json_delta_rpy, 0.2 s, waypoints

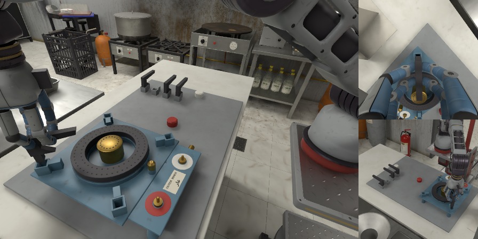R 910 411 155, 0 1 -100, 71 -71 0, 8, tips 18 -11 146, 18 13 146, -18 13 146, -18 -11 146. Base. Camera 553 557 417, 31 -74 -59, -91 -41 4

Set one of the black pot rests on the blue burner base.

{"arm": {"position": {"x": 0.1, "y": 0.1, "z": -8.7}, "rotation": {"roll": 0.1, "pitch": -0.1, "yaw": 0.3}, "grip": 0.00, "thumb": {"thumb_x": 0.0, "thumb_y": 16.1, "thumb_z": -7.7}, "index": {"index_x": 0.0, "index_y": -23.3, "index_z": -11.8}, "middle": {"middle_x": 0.0, "middle_y": -21.5, "middle_z": -10.7}, "ring": {"ring_x": 0.0, "ring_y": 23.4, "ring_z": -12.1}}, "base": {"forward": 0.1, "left": 0.0, "turn_left": 0.0}}
